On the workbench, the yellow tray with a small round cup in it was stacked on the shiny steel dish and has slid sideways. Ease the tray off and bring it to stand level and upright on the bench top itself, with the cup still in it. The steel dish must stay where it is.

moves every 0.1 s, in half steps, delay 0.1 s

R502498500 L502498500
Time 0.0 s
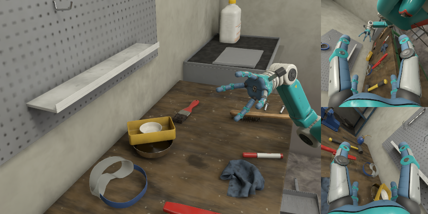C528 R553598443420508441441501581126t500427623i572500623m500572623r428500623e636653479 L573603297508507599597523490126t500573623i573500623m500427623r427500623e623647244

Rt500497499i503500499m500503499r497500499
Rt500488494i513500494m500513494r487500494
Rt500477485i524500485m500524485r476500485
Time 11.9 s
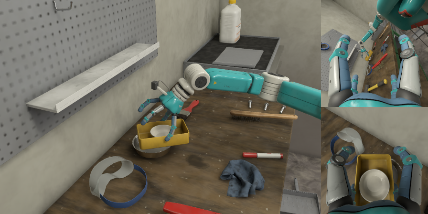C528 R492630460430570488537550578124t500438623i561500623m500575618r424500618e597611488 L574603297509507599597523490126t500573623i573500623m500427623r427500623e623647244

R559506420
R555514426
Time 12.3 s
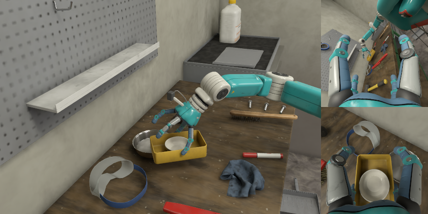C528 R504633444430570488537550578124t500438623i561500623m500575618r424500618e600613489 L574603297509507599597523490126t500573623i573500623m500427623r427500623e623647244

R516556478
R509552489
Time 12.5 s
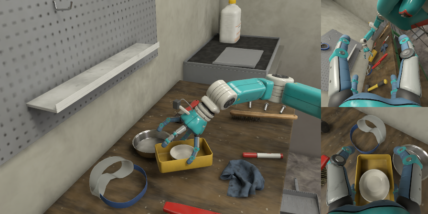C528 R506639440430570488537550578124t500438623i561500623m500575618r424500618e601616489 L573603297508507599597523490126t500573623i573500623m500427623r427500623e623647244

R506540495
R504530500
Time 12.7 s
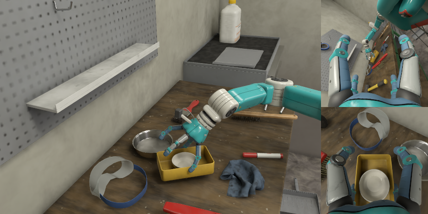C528 R507645439430570488537550578124t500438623i561500623m500575618r424500618e601619488 L573603297508507599597523490126t500573623i573500623m500427623r427500623e623647244

R502518500
R502508500500502498500
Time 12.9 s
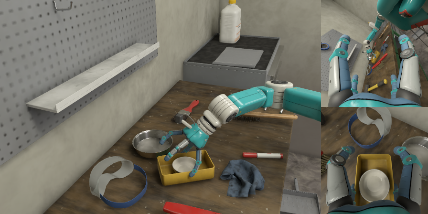C528 R507648439430570488537550578124t500438623i561500623m500575618r424500618e602620488 L573603297508508599597523490126t500573623i573500623m500427623r427500623e623647244

R502504500
hold
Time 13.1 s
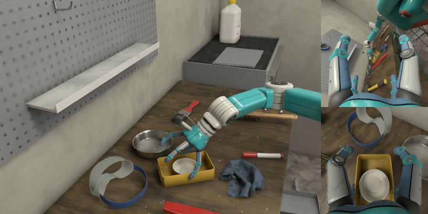C528 R507648439430571488538550578124t500438623i561500623m500575618r424500618e601620488 L574603297508507599597523490126t500573623i573500623m500427623r427500623e623647244

R502502502498500500500
hold
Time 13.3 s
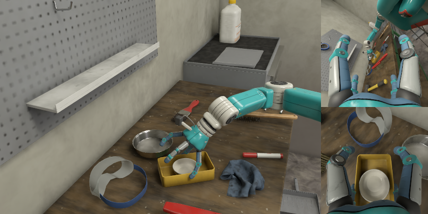C528 R507648439430571488538550578124t500438623i561500623m500575618r424500618e601620488 L574603297508507599597523490126t500573623i573500623m500427623r427500623e623647244

hold
hold
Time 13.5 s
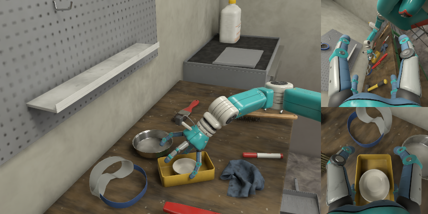C528 R507648439430571488538550578124t500438623i561500623m500575618r424500618e601620488 L574603297508507599597523490126t500573623i573500623m500427623r427500623e623647244

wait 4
R500498500500500500500
hold
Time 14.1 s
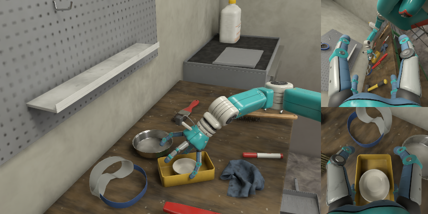C528 R507648439430571488538550578124t500438623i561500623m500575618r424500618e601620488 L574603297508507599597523490126t500573623i573500623m500427623r427500623e623647244

hold
R502498502
Rt500495500i508500500m500452507r549500507
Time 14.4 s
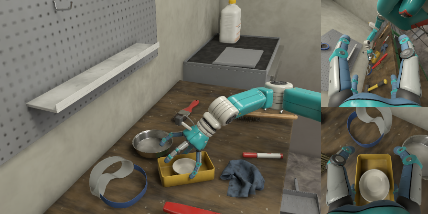C528 R507648439430571488538550578124t500438623i561500623m500575618r424500618e601620488 L574603297508507599597523490126t500573623i573500623m500427623r427500623e623647244

Rt500485497i516500497m500462510r539500510
Rt500479493i523500492m500474509r528500510
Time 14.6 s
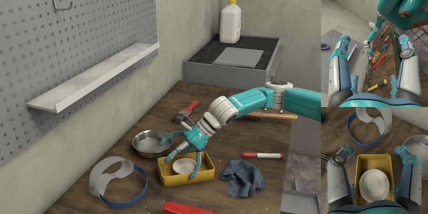C528 R507648439430571488538550578126t500432623i569500623m500576619r423500619e601620488 L574603297508507599597523490126t500573623i573500623m500427623r427500623e623647244

Rt500474486i526500486m500487507r514500507
Rt500474482i527500481m500502501r500500502
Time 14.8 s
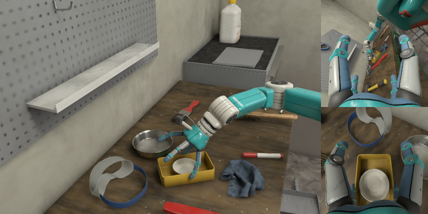C528 R507648439430571488538550578126t500416616i584500617m500577620r422500619e601619488 L574603297508507599597523490126t500573623i573500623m500427623r427500623e623647244

Rt500481486m500506499r495500500
Rm500509496r492500497
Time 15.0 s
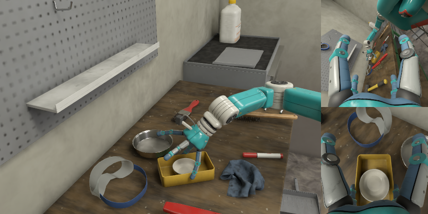C528 R507647439430571488538550578126t500400605i598500606m500583618r417500618e601619488 L574603297508507599597523490126t500573623i573500623m500427623r427500623e623647244

Rm500510493r491500494
Rm500510491r490500492
